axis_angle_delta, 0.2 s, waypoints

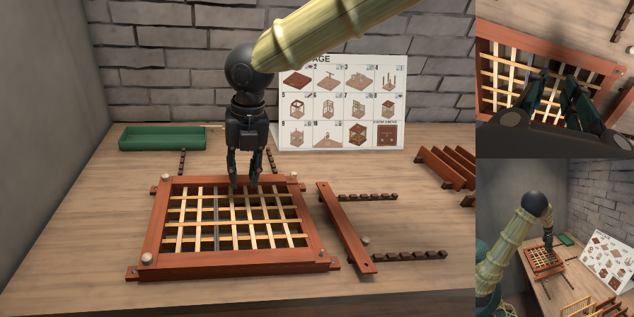R 633 30 90, -1 0 -100, -13 -99 0, 32. Camera 190 154 450, 80 -20 -57, -21 -98 4

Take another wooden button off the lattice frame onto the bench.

position: 2.1 4.9 0.0; rotation: 0.78 -0.62 0.07 0.5
